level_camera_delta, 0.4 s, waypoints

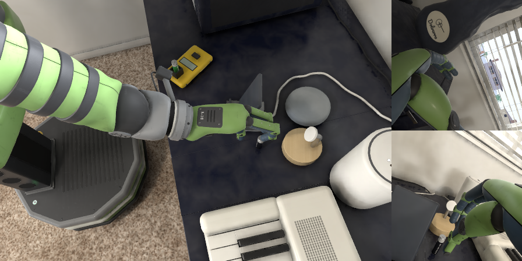R 52 498 213, 48 88 6, 87 -47 -13, 36, tips 15 15 147, 23 66 144, 6 66 144. L -167 250 665, 69 -8 -72, -72 -18 -67, 118, tips 15 27 141, 23 -110 144, 6 -110 144. Camera 1446, -10 91 41, 99 11 0

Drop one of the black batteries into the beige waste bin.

R519547506500499500499t500500500i500500500m500500500 L500500500500500500500
